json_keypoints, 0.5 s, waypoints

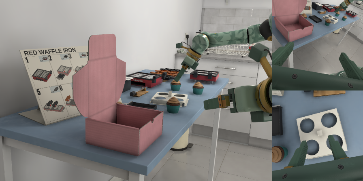R 412 -570 121, 48 -6 -87, -14 -99 -1, 50. L 296 190 219, 35 -86 -37, -92 -39 4, 110. Base. Camera 428 838 391, 13 -96 -24, -99 -14 3
{"right": {"points": [353.8, -562.1, 226.2, 416.5, -534.9, 121.6, 406.8, -604.2, 121.2]}, "left": {"points": [253.6, 293.2, 262.7, 235.8, 164.4, 221.1, 355.5, 215.0, 216.4]}, "base": [0.0, 0.0, 0.000]}

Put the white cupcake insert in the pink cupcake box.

{"right": {"points": [386.1, -571.4, 143.2, 449.2, -542.7, 39.2, 440.7, -612.2, 38.4]}, "left": {"points": [253.5, 293.2, 262.6, 235.7, 164.4, 221.1, 355.4, 214.9, 216.4]}}
